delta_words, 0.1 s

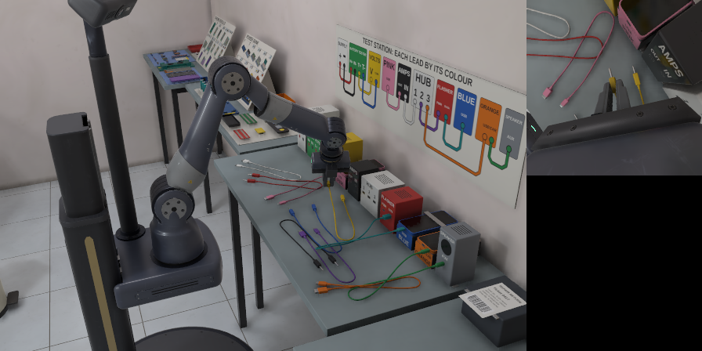R 169 771 1486, 0 91 42, 100 0 1, 10. Base. Camera 1638, -2 45 89, 100 4 0

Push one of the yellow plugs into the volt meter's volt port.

R left 10 up 15 away 29 cw 8 close 10 B500500500
